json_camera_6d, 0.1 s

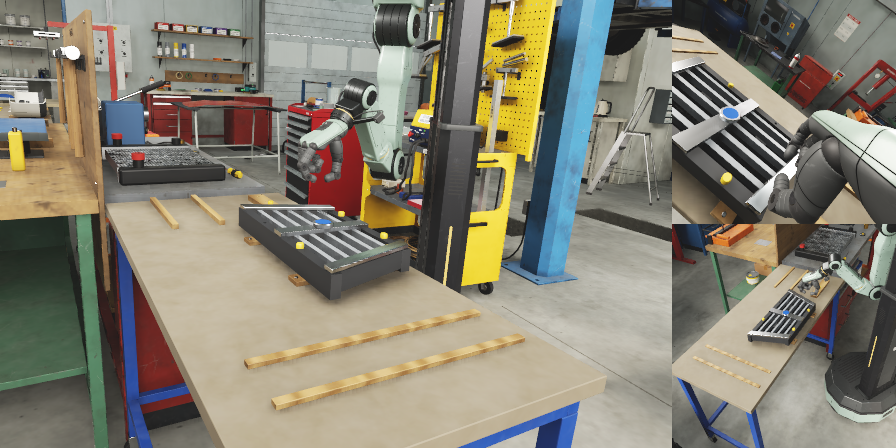R -42 -103 1323, -8 98 19, -80 5 -60, 13, tips 22 34 129, 23 79 130, 8 52 89, -13 48 79. Base. Camera 398, 5 -96 -28
{"arm": {"position": [-0.042, -0.103, 1.323], "rotation": [0.598, 0.198, -0.777, -0.798, 0.053, -0.600], "gripper": 0.013, "thumb": [0.022, 0.034, 0.129], "index": [0.023, 0.079, 0.130], "middle": [0.008, 0.052, 0.089], "ring": [-0.013, 0.048, 0.079]}, "base": [0.000, 0.000, 0.000]}

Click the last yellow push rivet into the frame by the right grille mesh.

{"arm": {"position": [-0.069, -0.111, 1.343], "rotation": [0.659, 0.196, -0.726, -0.747, 0.058, -0.662], "gripper": 0.013, "thumb": [0.022, 0.034, 0.128], "index": [0.023, 0.079, 0.130], "middle": [0.008, 0.053, 0.090], "ring": [-0.013, 0.048, 0.079]}, "base": [0.000, 0.000, 0.000]}
